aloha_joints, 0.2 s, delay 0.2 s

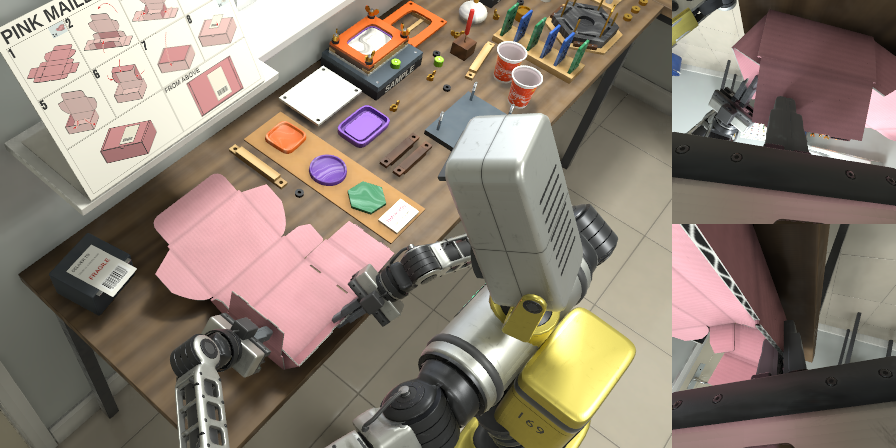R joints 24 31 -63 126 26 -61 152, 334 32 40, 36 61 -70, -87 -4 -48, 3. L joints 50 73 -61 111 120 -58 112, 386 195 129, 3 -75 -66, 100 3 1, 0. Torso joints 368. Base. Camera -56 622 1303, 35 -48 -80, -74 -67 8
[0.864, 1.270, -1.071, 1.930, 2.092, -1.020, 1.958, 0.00, 0.419, 0.546, -1.103, 2.201, 0.448, -1.067, 2.658, 0.02, 0.368, 0.000, 0.000, 0.000]

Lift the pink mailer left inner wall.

[0.874, 1.250, -1.076, 1.943, 2.063, -1.014, 2.003, 0.00, 0.420, 0.545, -1.103, 2.200, 0.450, -1.067, 2.658, 0.00, 0.368, 0.000, 0.000, 0.000]
